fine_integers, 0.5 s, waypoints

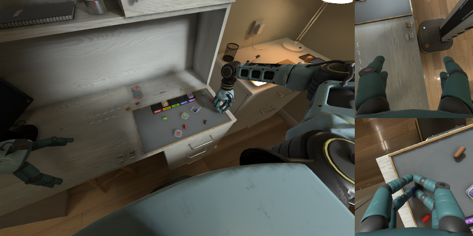R 401 -403 27, -25 8 -97, 30 95 0, 0, tips 19 -8 130, 19 6 129, -19 9 130, -19 -9 130. L 346 294 164, -7 -42 -91, -99 17 -1, 112, tips 19 66 131, 19 -66 131, -19 -66 131, -19 66 131. Base. Head -22 57. Camera 117 -26 563, 50 -20 -84, -37 -93 0
40147,-40280,2658,-4355,-28502,-570,0,1858,-806,12996,1857,588,12925,-1857,931,13009,-1857,-872,13040,34551,29369,16431,17924,-21287,4043,11170,1855,6610,13104,1857,-6607,13105,-1857,-6607,13105,-1857,6613,13102,0,0,0,-3826,9962

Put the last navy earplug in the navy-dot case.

40294,-39875,6983,-4354,-28501,-571,242,1858,-923,13130,1857,909,13067,-1857,962,13145,-1857,-872,13140,34562,29357,16431,17917,-21281,4054,11170,1855,6611,13104,1857,-6607,13105,-1857,-6606,13105,-1857,6614,13101,6,4,1,-3824,9960
